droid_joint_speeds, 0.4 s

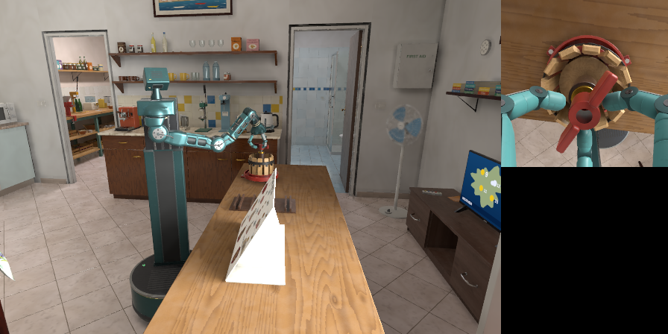R joints -98 69 68 24 -97 148, -47 610 204, 0 15 -99, 76 -64 -10, 47, tips 0 -33 138, 27 16 138, -26 15 139. Torso joints 548. Base. Camera 1859 235 635, -95 15 -28, 16 99 0

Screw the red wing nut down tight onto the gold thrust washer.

[0.00, 0.00, 0.00, 0.00, 0.00, 0.00, 0.33, 0.000, -0.057, 0.024, 0.042, 0.023, 0.021, -0.048, 0.029, 0.021, 0.000, 0.000, 0.000, 0.000]
